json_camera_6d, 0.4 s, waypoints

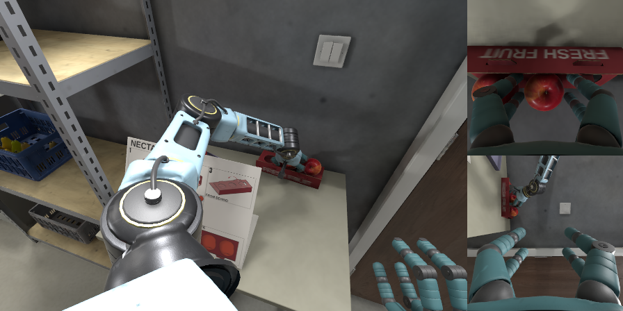R 263 164 357, 0 -64 77, 0 -77 -64, 57, tips 19 -37 131, 19 37 131, -19 37 131, -19 -37 131. L 212 26 866, 25 30 92, -90 -28 34, 64, tips 19 40 131, 19 -40 131, -19 -43 131, -19 40 131. Base. Head 65 40. Camera 640, 0 -77 -64
{"right": {"position": [0.263, 0.164, 0.357], "rotation": [-1.000, 0.001, -0.001, 0.000, -0.770, -0.639], "gripper": 0.057, "thumb": [0.019, -0.037, 0.131], "index": [0.019, 0.037, 0.131], "middle": [-0.019, 0.037, 0.131], "ring": [-0.019, -0.037, 0.131]}, "left": {"position": [0.212, 0.026, 0.866], "rotation": [-0.359, 0.912, -0.199, -0.898, -0.279, 0.340], "gripper": 0.064, "thumb": [0.019, 0.040, 0.131], "index": [0.019, -0.040, 0.131], "middle": [-0.019, -0.043, 0.131], "ring": [-0.019, 0.040, 0.131]}, "base": [0.000, 0.000, 0.000], "head": [1.127, 0.693]}

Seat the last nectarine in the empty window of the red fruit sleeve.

{"right": {"position": [0.263, 0.164, 0.356], "rotation": [-1.000, 0.001, -0.001, 0.000, -0.769, -0.639], "gripper": 0.058, "thumb": [0.019, -0.037, 0.131], "index": [0.019, 0.037, 0.131], "middle": [-0.019, 0.037, 0.131], "ring": [-0.019, -0.037, 0.131]}, "left": {"position": [0.198, -0.009, 0.817], "rotation": [-0.404, 0.897, -0.181, -0.881, -0.329, 0.339], "gripper": 0.075, "thumb": [0.019, 0.046, 0.131], "index": [0.019, -0.045, 0.131], "middle": [-0.019, -0.047, 0.131], "ring": [-0.019, 0.045, 0.131]}, "base": [0.000, 0.000, 0.000], "head": [1.125, 0.694]}
